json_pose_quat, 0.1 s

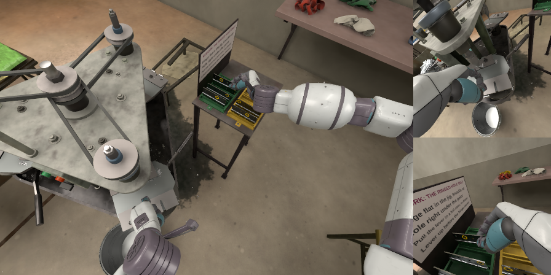R 688 -789 814, 69 -7 -72, -4 -100 6, 0, tips 22 48 152, 30 65 154, 6 65 154. L 630 -135 782, -13 4 -99, -95 29 13, 0, tips 45 -96 117, 40 -136 149, 7 -50 80. Base. Camera 512 -158 1461, 18 -44 -88, -85 -52 8
{"right": {"position": [0.688, -0.789, 0.814], "rotation": [0.036, 0.928, -0.006, 0.370], "gripper": 0.000, "thumb": [0.022, 0.048, 0.152], "index": [0.030, 0.065, 0.154], "middle": [0.006, 0.065, 0.154]}, "left": {"position": [0.630, -0.135, 0.782], "rotation": [0.039, 0.595, -0.801, -0.054], "gripper": 0.000, "thumb": [0.045, -0.096, 0.117], "index": [0.040, -0.136, 0.149], "middle": [0.007, -0.050, 0.080]}, "base": [0.000, 0.000, 0.000]}

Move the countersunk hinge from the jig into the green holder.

{"right": {"position": [0.688, -0.788, 0.809], "rotation": [0.035, 0.928, -0.006, 0.371], "thumb": [0.022, 0.065, 0.146], "index": [0.029, 0.056, 0.149], "middle": [0.007, 0.060, 0.151]}, "left": {"thumb": [0.045, -0.095, 0.118], "index": [0.040, -0.136, 0.150]}}
